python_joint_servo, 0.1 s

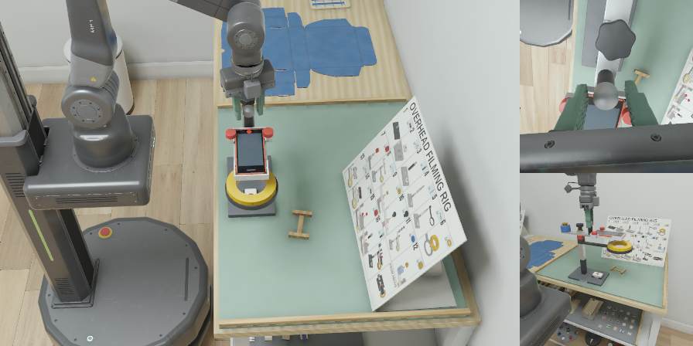R joints 2 15 101 0 64 73, 425 -78 306, 1 0 -100, 97 26 1, 40. Torso joints 483. Base. Camera 411 -1126 1285, 2 66 -75, 100 -4 -1
arm.servo_j([0.034, 0.262, 1.762, -0.003, 1.110, 1.274])
arm.gripper.move(0.040)
torso.move(0.483)
base.move(0.000, 0.000, 0.000)

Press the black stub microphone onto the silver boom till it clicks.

arm.servo_j([0.035, 0.263, 1.759, 0.000, 1.115, 1.272])
arm.gripper.move(0.046)
